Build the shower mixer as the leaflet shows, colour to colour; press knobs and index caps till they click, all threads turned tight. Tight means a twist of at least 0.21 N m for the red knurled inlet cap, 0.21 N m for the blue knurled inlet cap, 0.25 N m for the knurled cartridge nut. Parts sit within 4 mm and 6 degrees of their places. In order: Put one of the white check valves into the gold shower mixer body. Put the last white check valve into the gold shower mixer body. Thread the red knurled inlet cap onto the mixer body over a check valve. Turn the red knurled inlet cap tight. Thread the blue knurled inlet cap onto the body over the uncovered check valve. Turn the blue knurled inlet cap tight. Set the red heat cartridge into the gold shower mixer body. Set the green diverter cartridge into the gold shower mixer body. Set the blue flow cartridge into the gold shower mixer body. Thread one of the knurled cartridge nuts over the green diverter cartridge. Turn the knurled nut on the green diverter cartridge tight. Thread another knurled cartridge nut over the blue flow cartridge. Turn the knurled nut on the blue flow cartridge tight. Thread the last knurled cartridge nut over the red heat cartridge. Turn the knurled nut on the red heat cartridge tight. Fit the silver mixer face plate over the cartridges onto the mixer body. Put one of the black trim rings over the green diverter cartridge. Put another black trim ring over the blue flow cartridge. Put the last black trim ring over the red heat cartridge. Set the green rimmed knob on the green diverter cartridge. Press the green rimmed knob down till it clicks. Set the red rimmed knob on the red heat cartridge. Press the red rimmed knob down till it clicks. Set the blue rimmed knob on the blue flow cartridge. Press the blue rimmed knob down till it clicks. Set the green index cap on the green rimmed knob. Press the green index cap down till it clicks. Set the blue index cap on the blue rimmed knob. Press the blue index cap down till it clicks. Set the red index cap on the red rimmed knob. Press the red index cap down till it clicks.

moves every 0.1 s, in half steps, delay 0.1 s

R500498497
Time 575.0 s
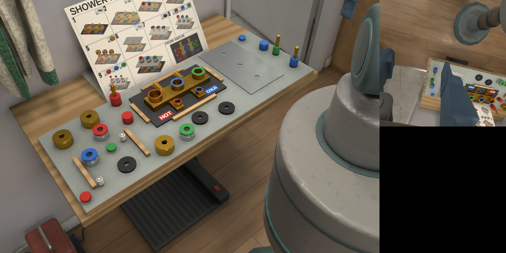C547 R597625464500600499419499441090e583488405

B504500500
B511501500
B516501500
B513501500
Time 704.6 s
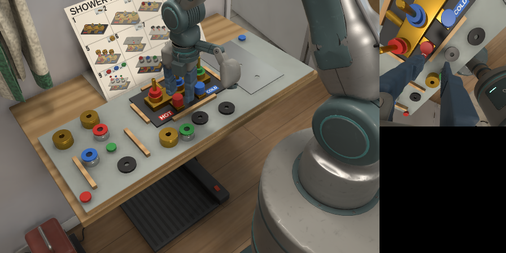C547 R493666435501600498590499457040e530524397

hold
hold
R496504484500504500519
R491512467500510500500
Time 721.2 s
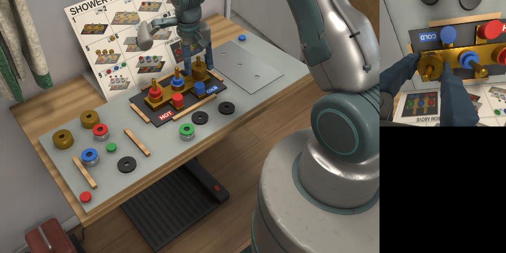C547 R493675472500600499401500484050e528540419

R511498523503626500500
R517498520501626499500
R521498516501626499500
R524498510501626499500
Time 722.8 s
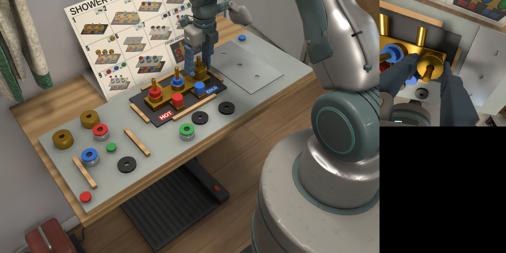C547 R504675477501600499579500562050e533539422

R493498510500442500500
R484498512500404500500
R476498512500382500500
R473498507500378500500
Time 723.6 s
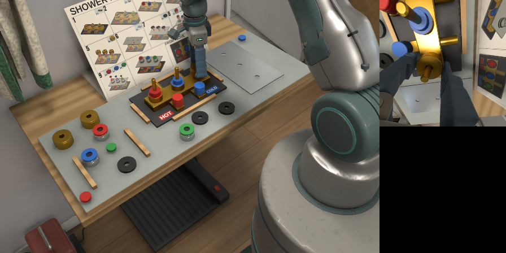C547 R496675480501600499467501595056e530542423

R479498478500378500500
R486498474500380500500
R491496470499380501500
R498496469499380501500
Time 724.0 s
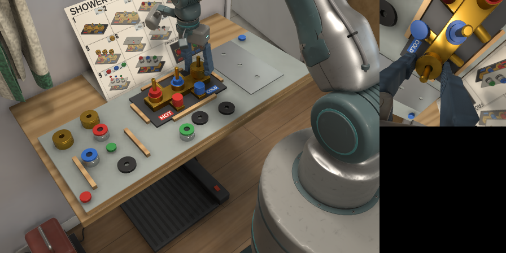C547 R492676476501600500407501537056e527542420

R503498469499378501500
R509500472500378500500
R515498475500380500500
R519496476499380499500
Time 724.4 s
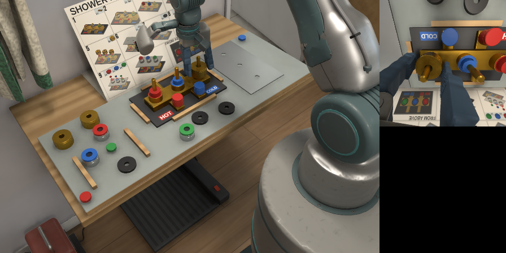C547 R492676470500600500411500454056e527539418

R524498479499380499500
R529498486499380499500
R530498493499380499500
R530498499500378500500
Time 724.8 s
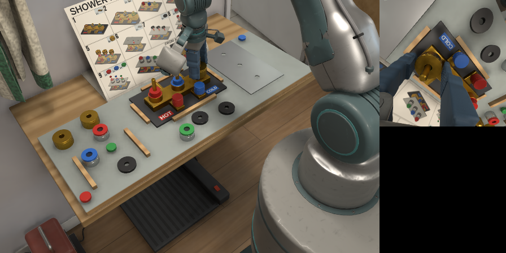C547 R497675466500600499476500403056e530537416

R528498503500378500500
R528498509499378499500
R524498516499380499500
R519498520499380499500
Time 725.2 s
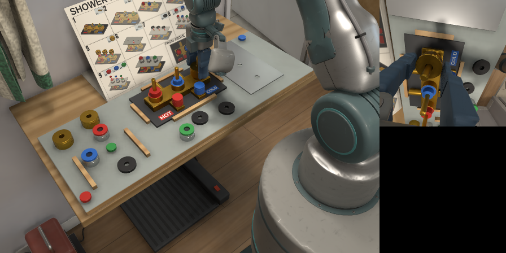C547 R503675468500600499567499426056e533536418

R515496524501378499500
R511498526501380499500
R502498523500396500500
R497498517500416500484
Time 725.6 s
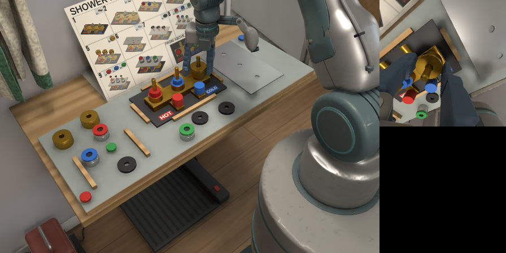C547 R506675472501600499600499491056e534537420

R496496510503452500500
R499496501503482500500
hold
R503498497500506500500
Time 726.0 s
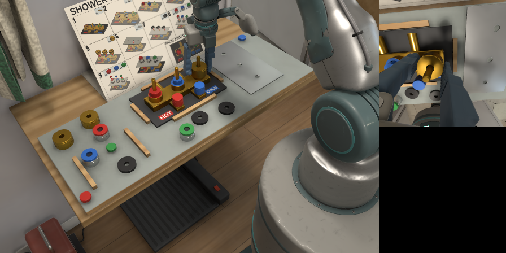C547 R505675475501600499595499530051e534538421

R502498490500532500500
R502498482500566500500
R499498476500596500500
R495498472500614500500
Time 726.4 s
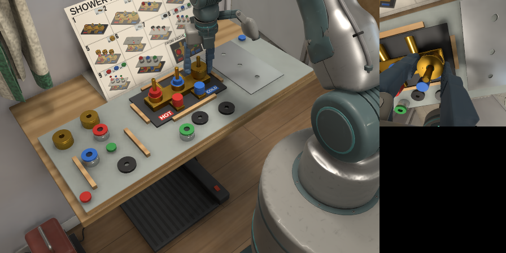C547 R505675473501600499600499499050e534537420

R488498473500622500500
R483498474500624500500
R479498478499624501500
R476498484500626503500
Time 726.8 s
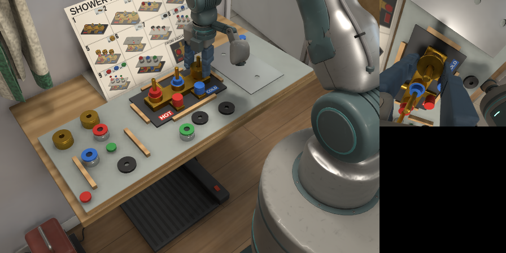C547 R503676469501600499572498431050e532537418

R473498490500626503500
R473498495500626503500
R473498501501624501500
R474498508501624501500
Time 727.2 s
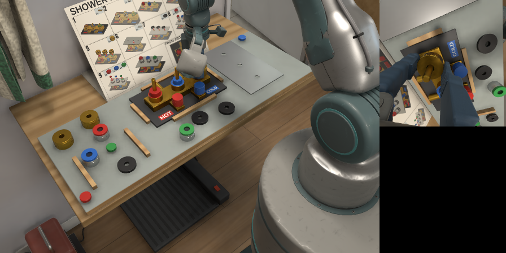C547 R498676467501600498492499400050e530537417

R477498514501626501500
R481498518503626500500
R487498521503626500500
R492498524503626500500
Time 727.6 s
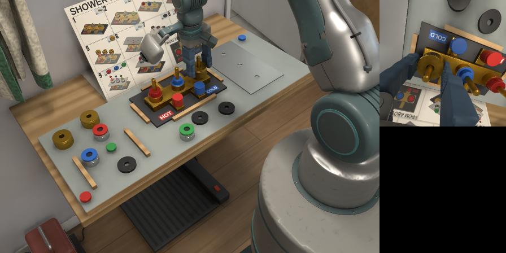C547 R493676470500600498418499443050e528539418

R498498524503626500500
R504498524501626499500
R511498523501626499500
R515498519501626499500
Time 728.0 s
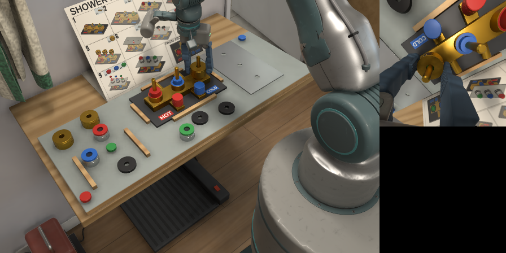C547 R493676475500600499404500528050e528541420

R521498516501626499500
R524498510501626499500
R527498505500626500500
R527498499500626500500
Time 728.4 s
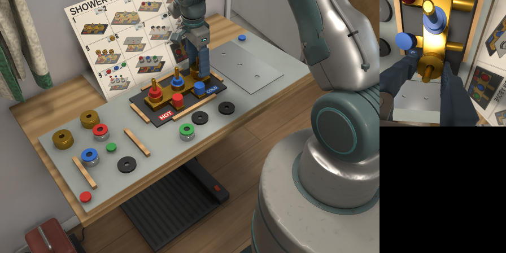C547 R497676479500600500472500596050e530542423

R527498493500626500500
R524498488500622500500
R521498485499608499500
R516498485499588499500
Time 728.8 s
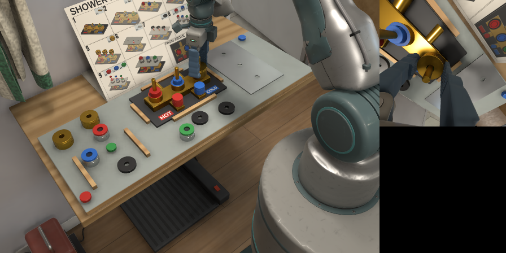C547 R502676479500600500547500588050e532541422

R509498489499552499500
hold
hold
hold
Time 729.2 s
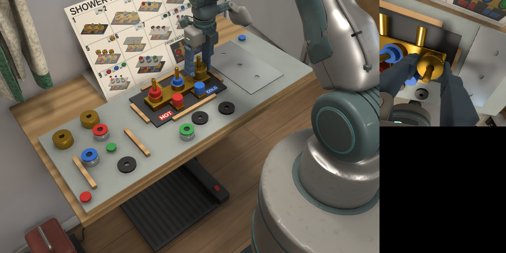C547 R504676477501600500579500562050e533540422

R501498501500492500510
R501498504500478500505
R493498510500440500500
R483498514500402500500
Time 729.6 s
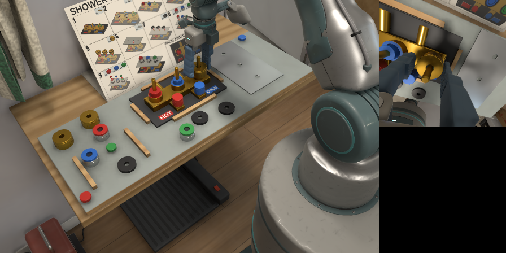C547 R503676478501600500566500575055e533540422

R473496512500380500500
R470496507500376500500
R470496498500374500500
R472498491500374500500
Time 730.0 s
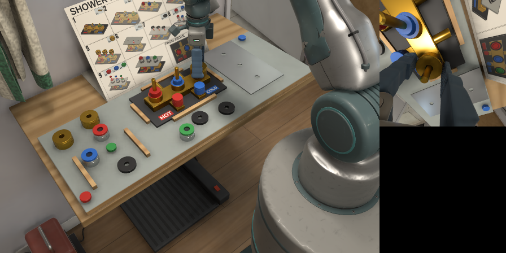C547 R498676480501600499497501600056e531542423

R473498487501376501500
R475498483501376501500
R481496477501376501500
R486496474499376501500
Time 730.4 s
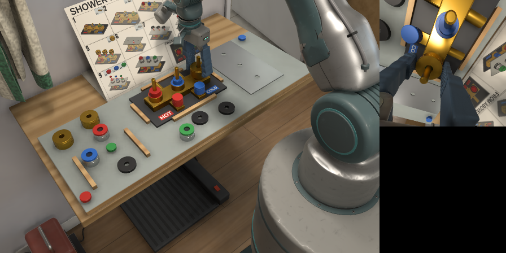C547 R493676477501600500420501561056e528542422

R493496470499376501500
R498498469500376500500
R505498468500376500500
R512498469499376499500
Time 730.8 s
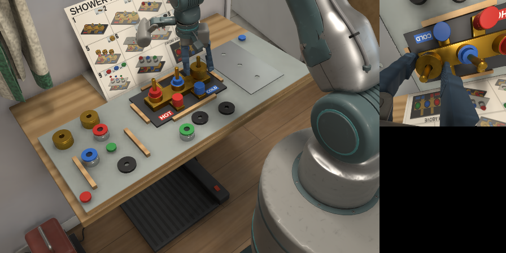C547 R492676472500600500403500477056e527540419

R517498475497376500500
R522498479497376500500
R527498482499376499500
R530498488500376500500
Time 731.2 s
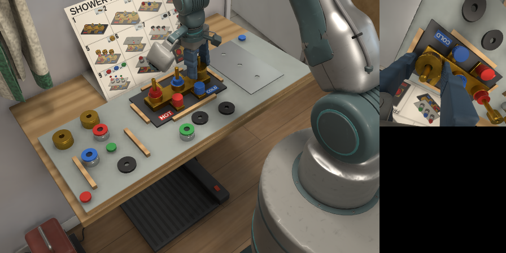C547 R495676467500600499456499410056e528538417

R531498495500376500500
R531498503500376500500
R528498509499374499500
R527498513499374499500
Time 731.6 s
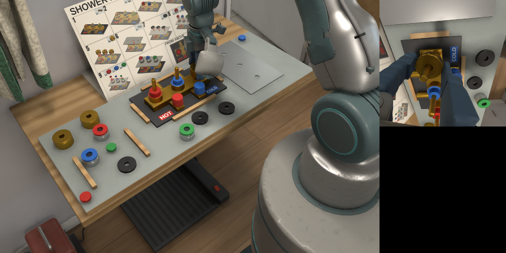C547 R502676467500600499551499414056e532536417

R521498519501376499500
R517498523501380499500
R511496523501392499500
R504498518500412500484
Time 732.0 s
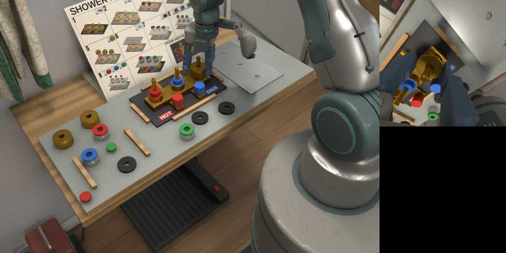C547 R505676471501600499596499472056e534537419

R501496510500450500500
R501498501501482499500
R503498497501498499500
R501498496501506499500
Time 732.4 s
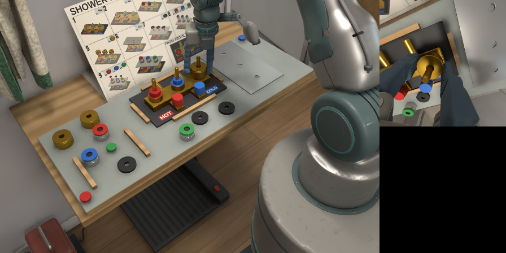C547 R505676473501600499600499503051e534538420

R500498492500530500500
R499498484500560500500
R493498479500588500500
R491498476500604500500
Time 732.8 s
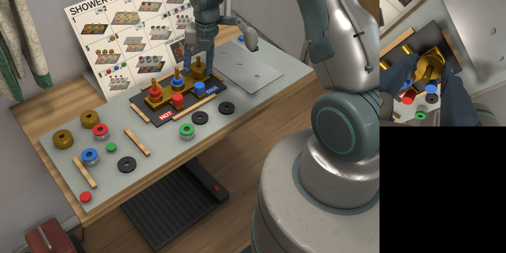C547 R505676471501600499597499475051e534537420

R485498479500612500500
R481498480499612501500
R479498484499612501500
R475496488499614501500
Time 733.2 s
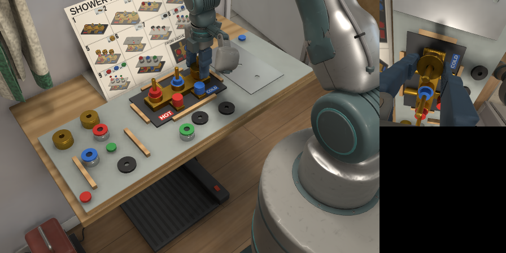C547 R501676467501600500542499409051e531536417

R475496494499614501500
R473496498500614503500
R476496504500612503500
R477496508500614503500
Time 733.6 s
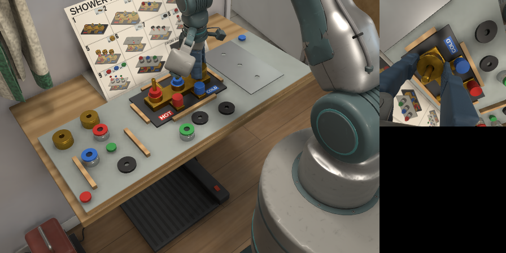C547 R496676467501600499464500407051e529538417

R480496514501616501500
R483498517501618501500
R487498521501620501500
R491498522501620501500
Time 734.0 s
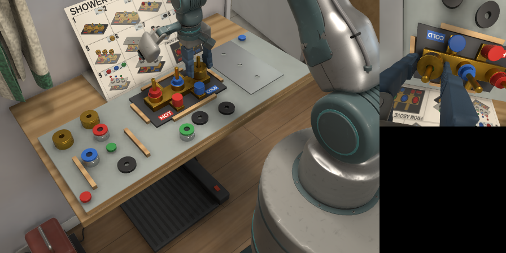C547 R493676470501600499413500451051e528539418

R498498527501620501500
R502498528503618500500
R509498524501620501500
R514498520503616500500
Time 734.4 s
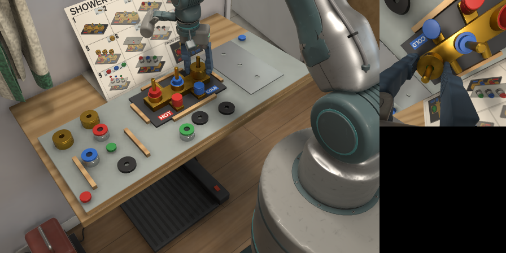C547 R493676475501600500404501529052e527541420

R515498516500604500500
R514498512500582500500
R511498506500552500500
R506498500501524499500
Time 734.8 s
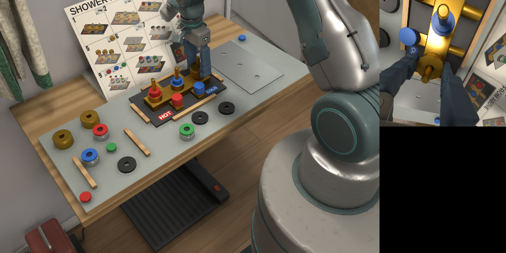C547 R495676478500600499441501581051e529542422

hold
hold
R506498500500530500500
R511498503500560500500
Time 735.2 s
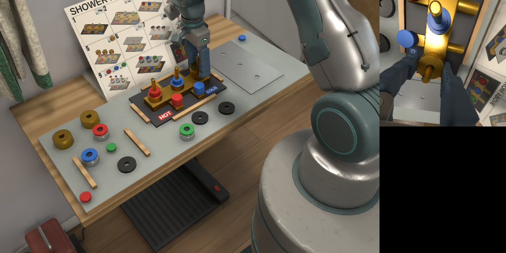C547 R495676479501600500445501584051e529542422

R518498505500578500500
R518498502501576501500
R513498499501550499500
R507498499
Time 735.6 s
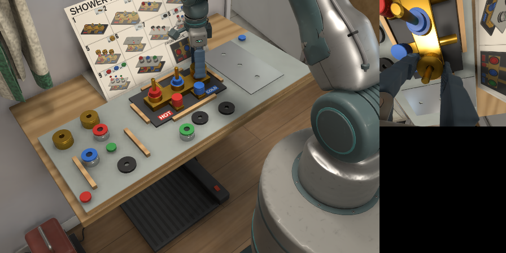C547 R498676480500600500489500599051e530542423

hold
hold
R501498499500506500510
R501498499500506500505
hold
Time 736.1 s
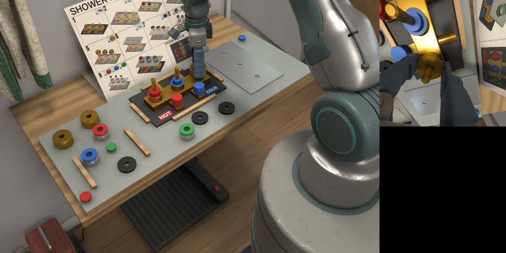C547 R498676480501600500492500600051e530542423

hold
hold
hold
R501496499
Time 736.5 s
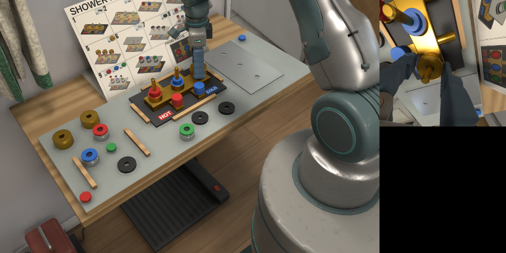C547 R498676480501600500494501600056e530542423

R501496501
hold
hold
R500498500
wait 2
R500482497
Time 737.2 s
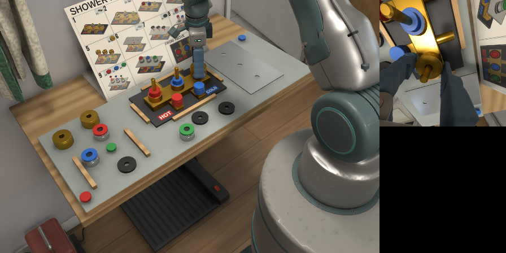C547 R498676480501600500494501600056e530542423

R500464497
R496434493501496501500
R486420486500488500503
R462430464500466500500
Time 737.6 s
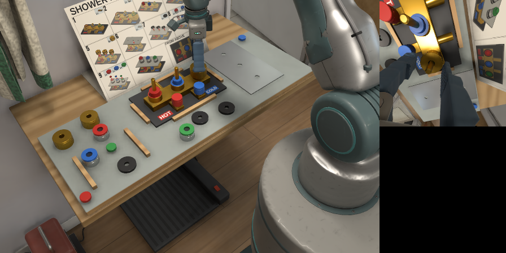C547 R497665479501600500491500600056e533536418

R437458444500442500500
R419482431500426500500
R412494429500422500500
R408498430500422500500
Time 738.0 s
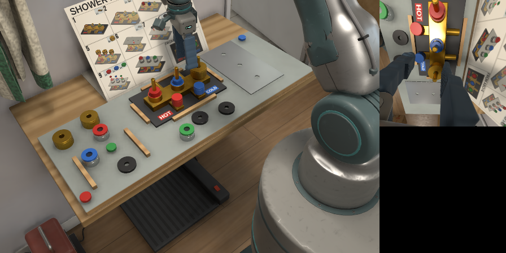C547 R485660469501600500453500588059e529533411

R405498433500422500500
R405496436499422501500
R405498436499422501500
R406498435499420501500
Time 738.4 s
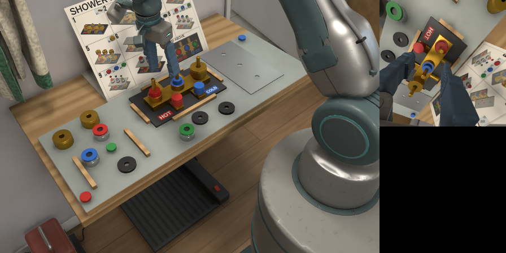C547 R466660455501600501413501550059e520534405

R408498433499418501500
R409498432499418501500
R411498430499416501500
R409498432499414501500
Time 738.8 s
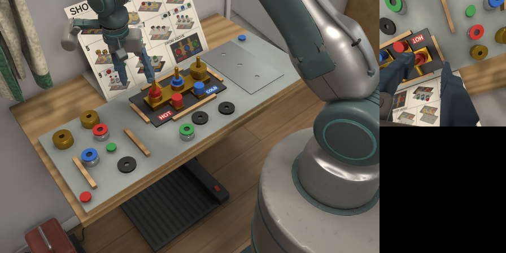C547 R447660442501600501400501494059e510537399

R409498435499412501500
R409498443499412501500
R409502452499416501500
R421524465499426501500
